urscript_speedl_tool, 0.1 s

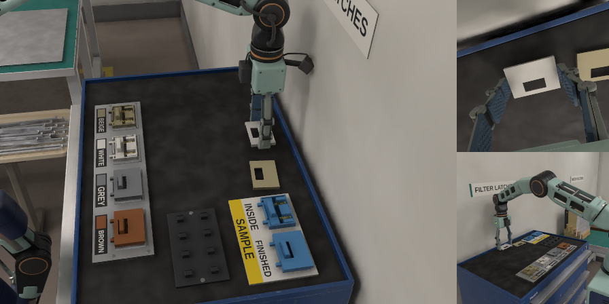R 85 680 833, 0 100 0, 16 0 -99, 77. Camera 716, 2 67 74, 100 -2 0

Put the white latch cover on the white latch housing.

speedl(in_tool([-0.206, 0.001, -0.035, 0.01, 0.00, -0.05]), a=5)
rq_move(118)
